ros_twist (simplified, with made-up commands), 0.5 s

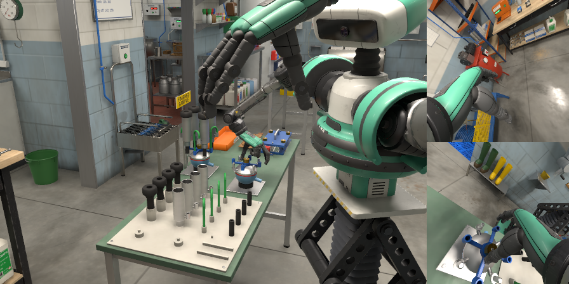R 129 -650 132, -1 0 -100, -89 45 1, 96, tips 14 -10 123, 24 100 126, 6 100 125, -10 40 66, -21 39 59. L 382 458 669, 0 1 -100, -100 0 0, 96, tips 15 12 123, 21 -106 124, 4 -106 125, -13 -107 122, -28 -104 102. Base. Camera 486 902 780, -11 -94 -34, -99 12 -1

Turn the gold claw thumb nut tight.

right_twist: {linear: {x: -0.048, y: 0.011, z: -0.001}, angular: {x: 0.00, y: 0.00, z: 0.00}}
right_gripper: {position: 0.088}
right_thumb: {thumb_x: 0.000, thumb_y: 0.009, thumb_z: 0.001}
right_index: {index_x: 0.000, index_y: 0.000, index_z: 0.000}
right_middle: {middle_x: 0.000, middle_y: 0.000, middle_z: 0.000}
right_ring: {ring_x: 0.000, ring_y: 0.000, ring_z: 0.000}
right_little: {little_x: 0.000, little_y: 0.000, little_z: 0.000}
left_twist: {linear: {x: 0.000, y: 0.000, z: 0.000}, angular: {x: 0.00, y: 0.00, z: 0.00}}
left_gripper: {position: 0.096}
left_thumb: {thumb_x: 0.000, thumb_y: 0.000, thumb_z: 0.000}
left_index: {index_x: 0.000, index_y: 0.000, index_z: 0.000}
left_middle: {middle_x: 0.000, middle_y: 0.000, middle_z: 0.000}
left_ring: {ring_x: 0.000, ring_y: 0.000, ring_z: 0.000}
left_little: {little_x: 0.000, little_y: 0.000, little_z: 0.000}
cmd_vel: {linear: {x: 0.000, y: 0.000}, angular: {z: -0.002}}
